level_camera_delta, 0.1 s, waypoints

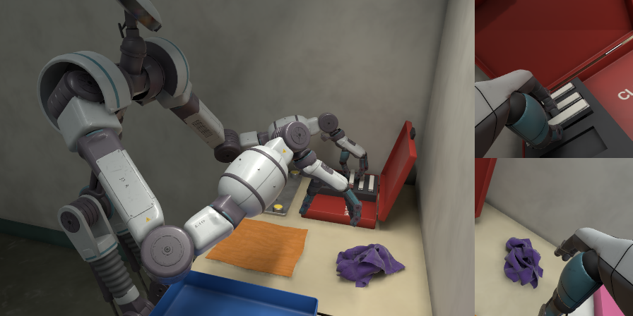R 258 591 1019, 0 100 0, 94 0 -33, 119, tips 21 -14 152, 30 130 154, 6 130 155. L 492 733 1588, 5 100 -2, -93 5 35, 14, tips 22 -39 153, 30 -74 154, 6 -74 154. Base. Camera 802, 0 38 92, 100 0 0

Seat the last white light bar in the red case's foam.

R500500500 L502503501500503500486t502483495i500510497m500507497 B500500500
